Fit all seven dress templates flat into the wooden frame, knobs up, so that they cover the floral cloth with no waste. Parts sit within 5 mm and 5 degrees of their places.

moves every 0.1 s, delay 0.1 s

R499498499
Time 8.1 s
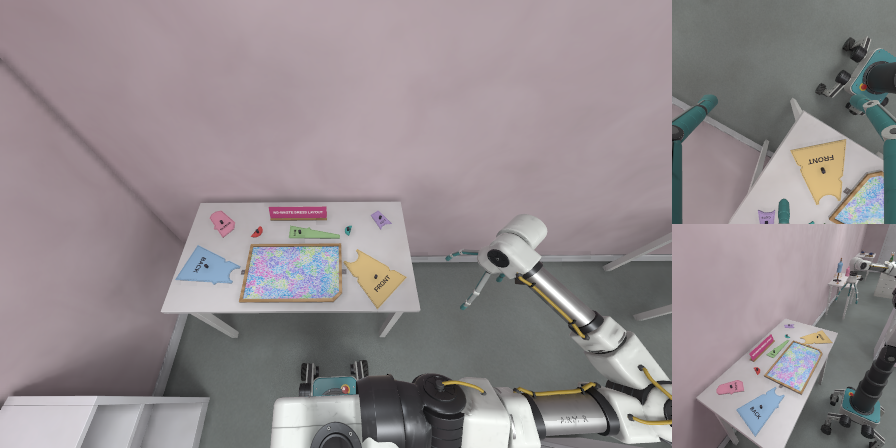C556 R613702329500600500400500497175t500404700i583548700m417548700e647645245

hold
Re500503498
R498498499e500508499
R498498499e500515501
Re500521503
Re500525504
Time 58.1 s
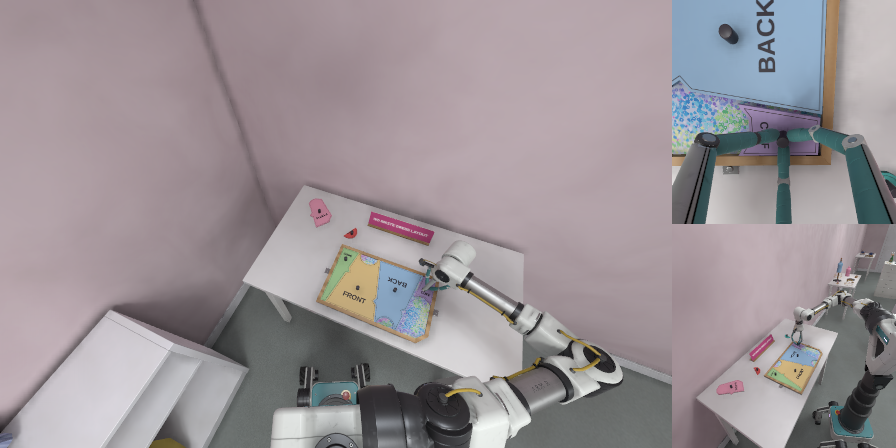C556 R598757343496600501580503560010t500487698i509505698m490505699e644669263

R499501502498500496500
R498500500
hold
Rt500511497i490495497m513492495
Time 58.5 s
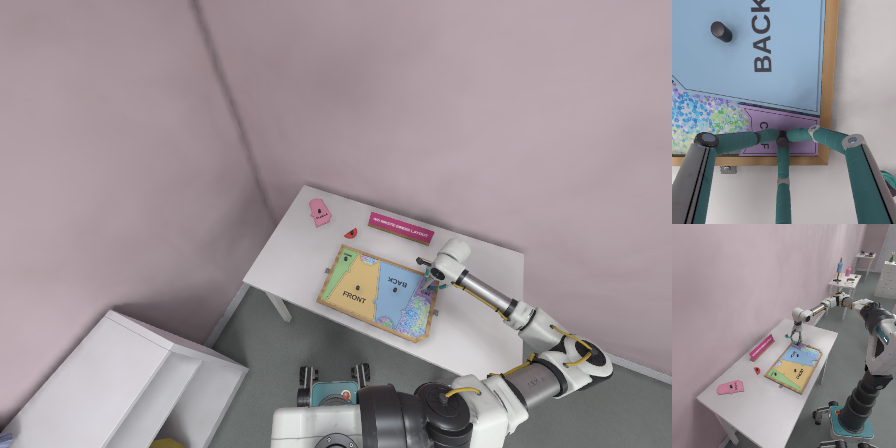C556 R598757344500600499580500560010t500487699i509505698m490505699e643671266

R499499499t500509497i493496497m510493496
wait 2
Rt500504499i496498499m505496498
Rt500500501i500500501m501500500
Rt500499500i501500500m499500500
Rt500499500i501501500m499501500
Rt500498499i502501499m498501499
Rt500497500i502501500m498501500
Rt500492500i508505500m492505500
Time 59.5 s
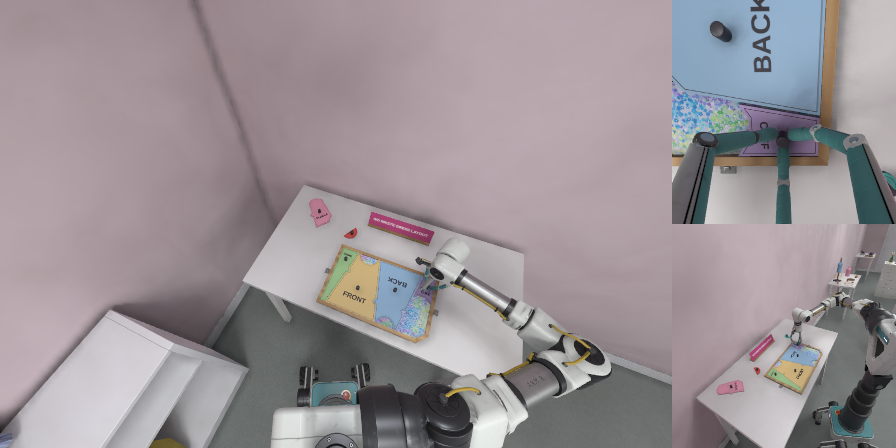C556 R598757344501600499580500560015t500484699i511506698m488506699e642672266

Rt500494501i508505501m493505501
Rm494504501
Rt500499500
R499497499
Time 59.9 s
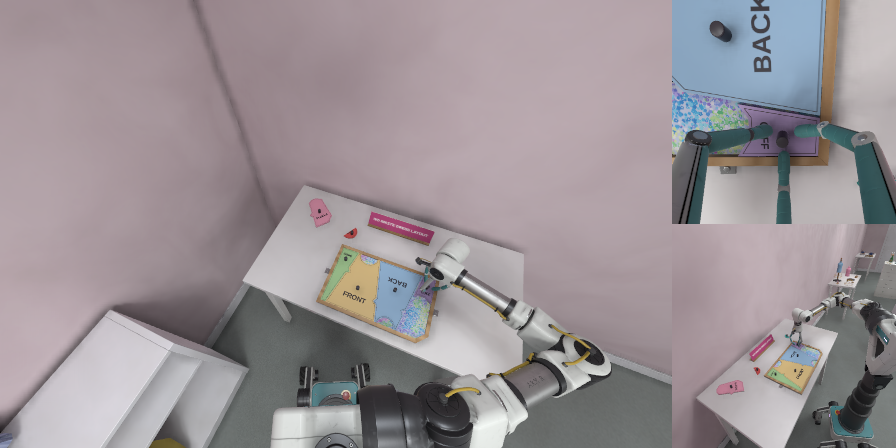C556 R598758344501600499580500560032t500477700i519511699m480511700e642672266

R499495499
R498490500
R497484501500499500500
R492478505500497500500
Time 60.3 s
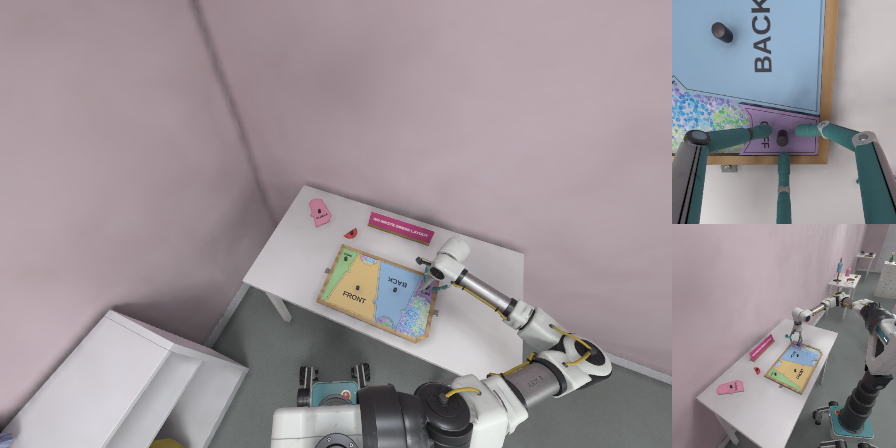C556 R598756344501600499580500560033t500477699i519511699m480512700e642671266

R484473512500494500500
R473473522500490500500
R460476534500486500500
R448483545500481500500e470520557
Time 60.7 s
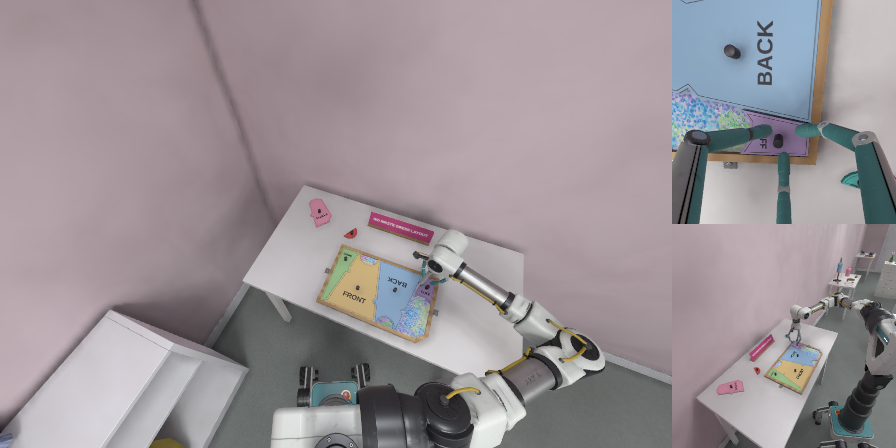C556 R593749349501600499576500565033t500477699i519511699m480512700e641672270

R438489554500477500500e460523566
R432494559501475500500e451520571
R429497562501474500500e444518571
R428498563501473500500e438513569
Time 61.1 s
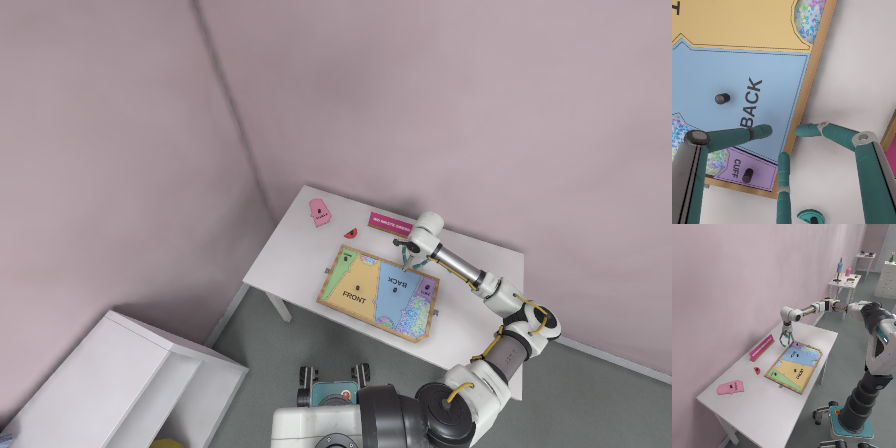C556 R575746365500600499559501581033t500477699i519511699m480512700e630678288

R428498563501473500500e433509565
R427498563501473500500e429504561
R427499562501473500500e424499557
R428502561501473500500e420495552
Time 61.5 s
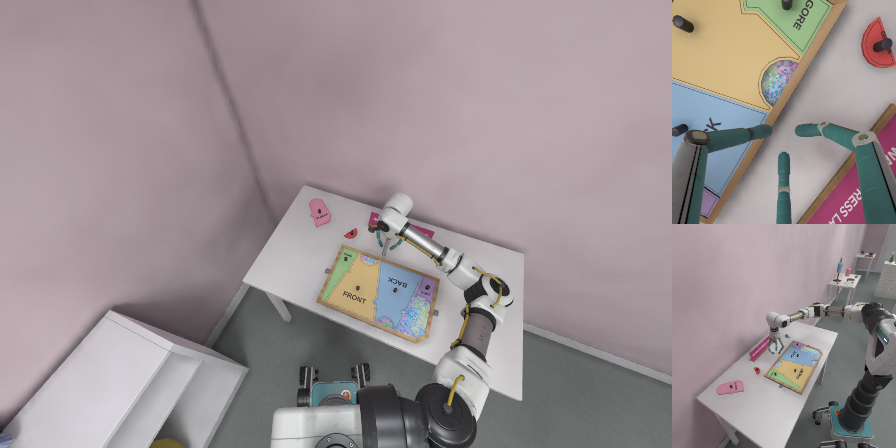C556 R554746384500600498534501594033t500477699i519511699m480512700e611682309

R429505561501474500500
R434510556501476500500
R442515550502478500500
R455517539502483500500
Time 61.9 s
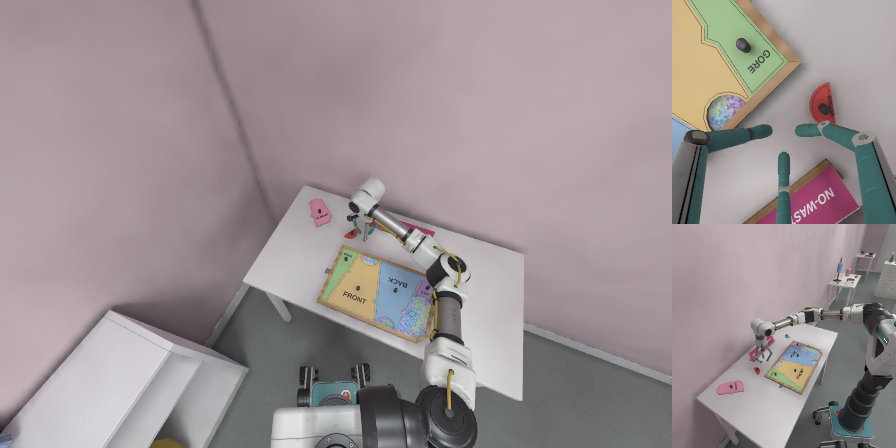C556 R534748402501600498508502600033t500477699i520511699m480512700e586680324

R468514528502487500500
R480509517
hold
R495501503
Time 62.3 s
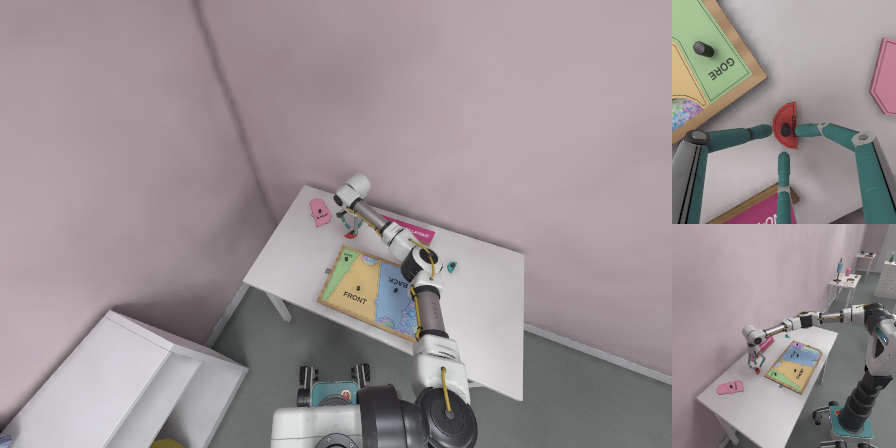C556 R524753411501600499494501600033t500477699i520511699m480512700e567678330

R498500500501499500500
hold
hold
hold
R500503497t500504501i497498501m504498500
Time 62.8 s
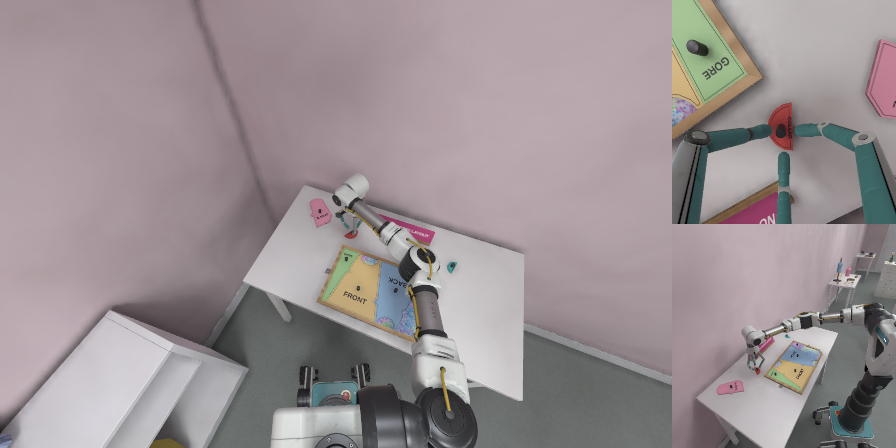C556 R523753412501600500493500600033t500477699i520511699m480512700e565678330

R500507496t500504499i495498499m506497498
R500513495t500501500i499500500m502499500
R499515496t500503499i497499499m502498499
R499514497t500508499i492495498m508495498
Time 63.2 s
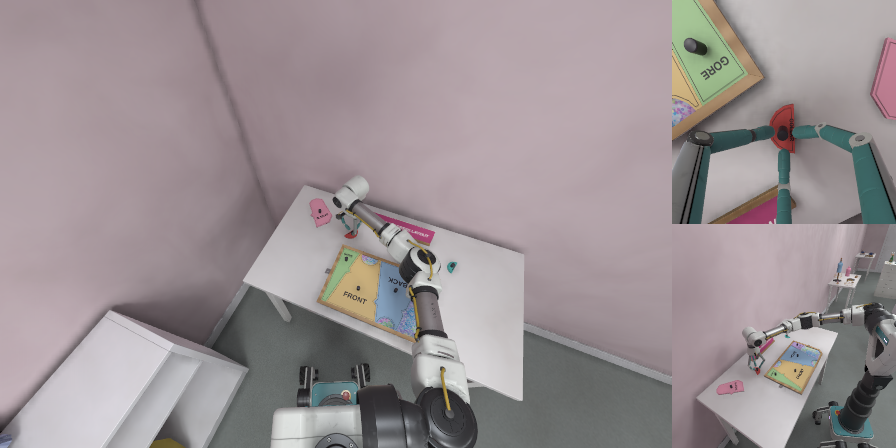C556 R524756412501600500493500600026t500480699i516510699m484510699e566680330

R499510498t500501500i499499500m502499500
R499506498t500497501i503501501m497502501
hold
hold
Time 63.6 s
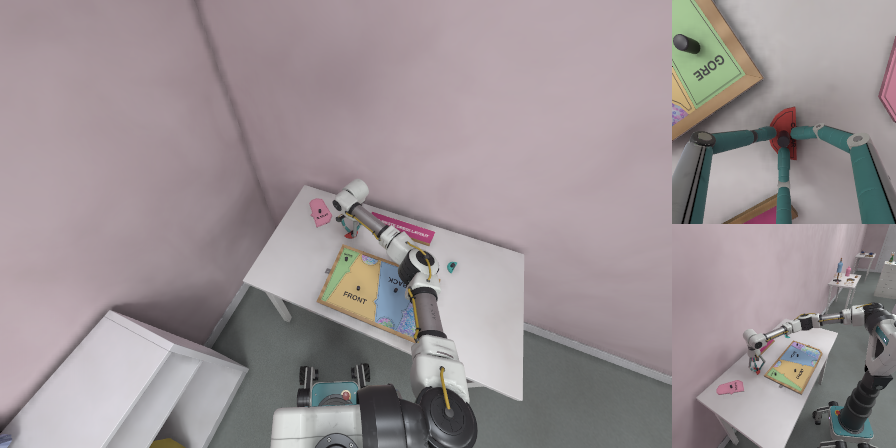C556 R524759411501600500493500600022t500482699i515509699m485509699e566682329

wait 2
Rt500505500i496498500m503498500
hold
Rt500505500m503498500
Rt500503500i497498500m503498500
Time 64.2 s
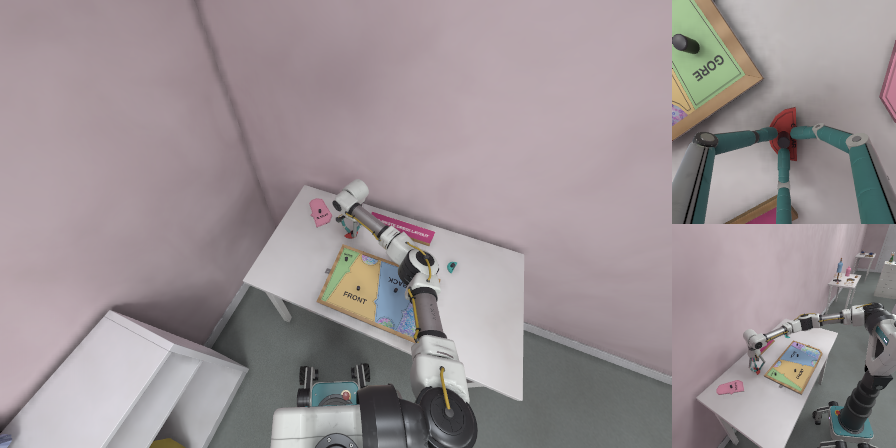C556 R524759411501600500493500600018t500485699i513507699m486508699e565682329

Ri499499500m501500500
Rt500506498i492496498m507496498
Rt500511496i487492495m513493495
Rt500509497i489493496m511494496
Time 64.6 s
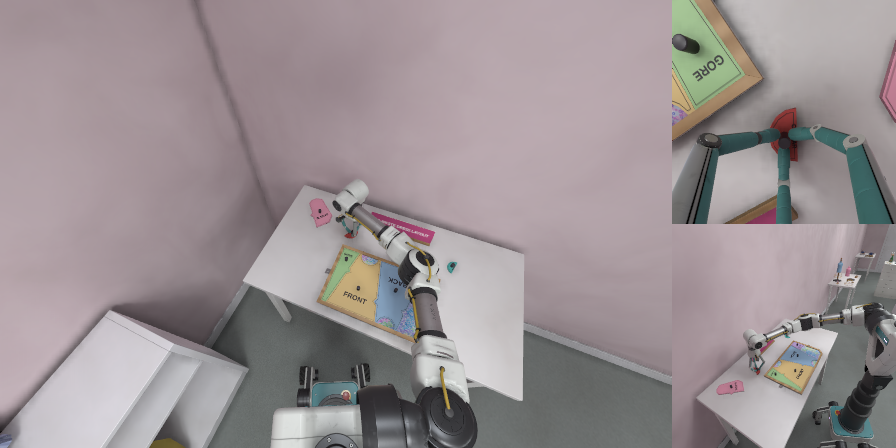C556 R524759411501600500493500600012t500488699i511506699m488507699e565682329

R499497499
R499495499
R500490497500502500500
R502483492500505500500t500507497
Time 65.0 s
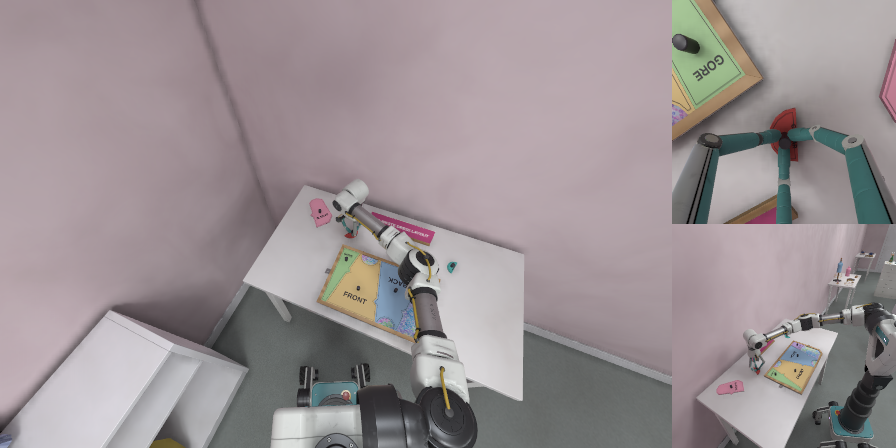C556 R524759411501600500493500600010t500489699i510506699m489506699e565682329

R507477485500512500500e525495496
R511472475501520500500
R518472463501530500500
R523475451502539500500
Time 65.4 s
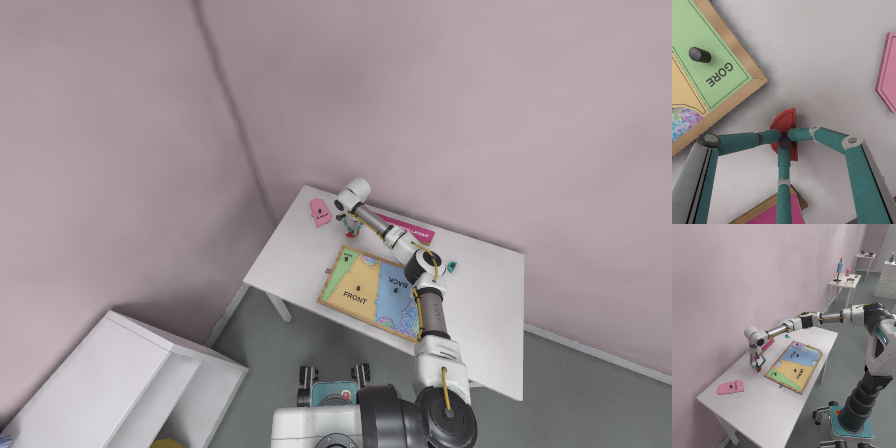C556 R525754408501600500502500600010t500489698i510506699m489506699e572681328

R528484442504547500500
R530494437506551500500t500508497i487493494m512493495e566520465
R528504438509550500500t500510497i485492493m514492494
R524512443510545500500t500511497i484491493m515491494
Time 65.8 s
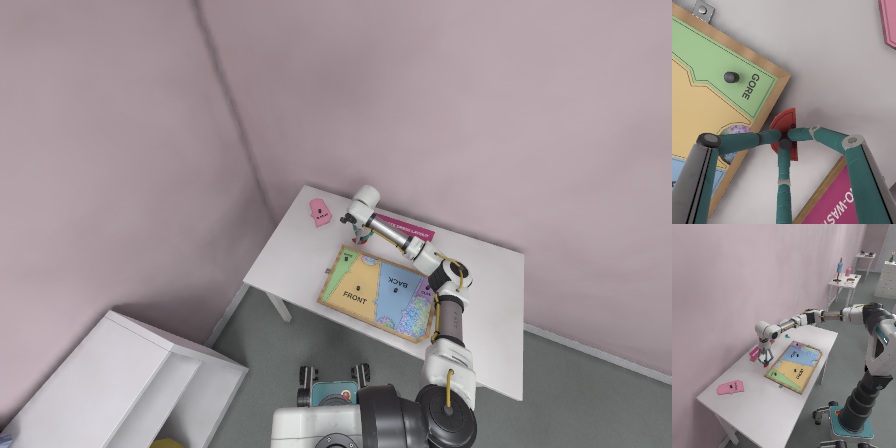C556 R533748393501600504545496589010t500489698i510506699m489506699e591685320

R518515454510536499500
R512513466509526499500t500511496
R507509478506516499500
R503505488504509500500
